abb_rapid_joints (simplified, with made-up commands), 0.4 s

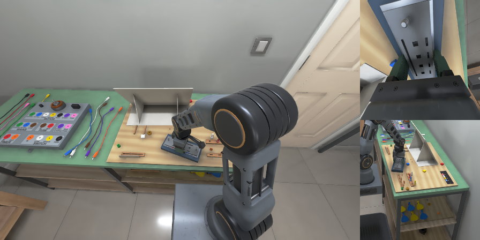R joints -30 16 129 0 35 -41, 359 172 50, 0 0 -100, -94 33 0, 58. Torso joints 437. Base. Head 2 50. Camera 17 169 661, 64 2 -77, 4 -100 0
MoveAbsJ [-29.9,16.0,128.7,-0.1,35.4,-40.6], v10, fine, tool0;
g_MoveTo 58.4;
Set_torso [437.4];
Set_base [0.0,0.0,0.0];
Set_head [2.2,50.2];

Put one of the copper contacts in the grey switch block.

MoveAbsJ [-28.0,9.8,128.8,-0.1,41.5,-42.8], v100, fine, tool0;
